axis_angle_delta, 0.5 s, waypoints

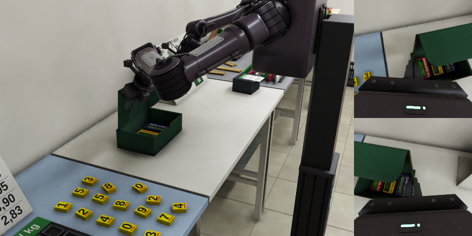R 567 -115 194, 56 14 -82, 28 -96 3, 2. L 568 152 195, 56 -15 -82, -30 -95 -3, 2. Base. Camera -213 1346 783, 40 -82 -41, -90 -44 0

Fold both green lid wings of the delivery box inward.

right position: 0.8 2.6 -1.2; rotation: 0.15 -0.32 -0.94 24.5; gripper: 0.4
left position: 0.8 -2.7 -1.1; rotation: -0.15 -0.33 0.93 24.9; gripper: 0.4
base: 0.0 0.0 0.0
